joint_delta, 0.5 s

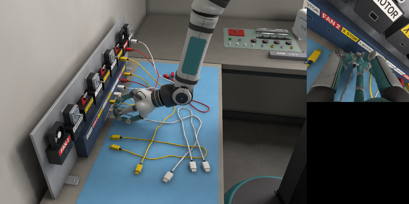R joints 8 77 92 9 -57 107, 748 -127 55, 89 -25 -38, -37 -88 -29, 9, tips 0 -11 141, 5 -2 138, 7 8 141, -2 15 143, -12 -12 143. Torso joints 896. Camera 723 708 688, -10 -80 -59, -99 14 -1

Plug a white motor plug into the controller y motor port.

R502473514500557500491t500512493i488504491m488485487r508476483l520515484
